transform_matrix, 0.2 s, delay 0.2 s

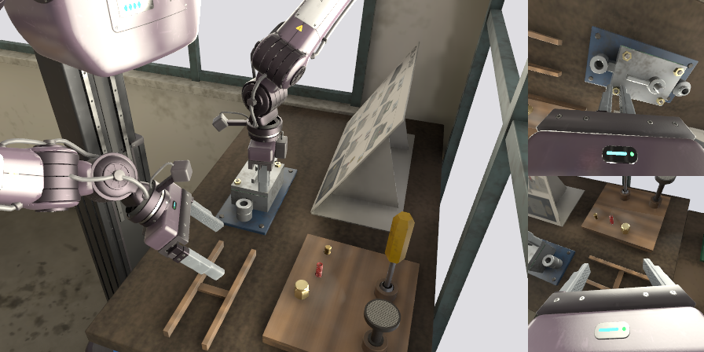R 328 -112 937, 52 44 -73, 64 -77 0, 98. L 266 119 897, 0 -1 -100, -44 90 -1, 12. Base. Camera 688 -482 1463, -46 66 -60, 82 57 0
right matrix: 0.559 0.644 0.523 0.328 0.469 -0.765 0.441 -0.112 0.684 -0.001 -0.730 0.937; gripper: 0.098
left matrix: -0.898 -0.440 -0.002 0.266 -0.440 0.898 -0.007 0.119 0.005 -0.006 -1.000 0.897; gripper: 0.012
base: 0.000 0.000 0.000

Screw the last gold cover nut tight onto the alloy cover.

right matrix: 0.560 0.644 0.522 0.328 0.470 -0.765 0.440 -0.112 0.683 -0.001 -0.731 0.937
left matrix: -0.897 -0.441 -0.002 0.267 -0.441 0.897 -0.006 0.119 0.005 -0.005 -1.000 0.897; gripper: 0.027
